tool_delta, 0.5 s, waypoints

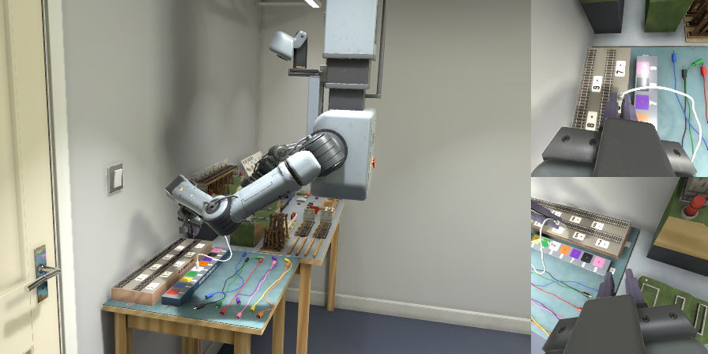R -107 540 2077, -62 77 -17, -27 0 96, 22. L -256 590 1863, 1 77 63, 93 23 -30, 10. Base. Camera 735, 1 20 98, 100 -3 0

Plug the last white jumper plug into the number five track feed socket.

R500500500501500499500 L473495541502496456490 B500500500
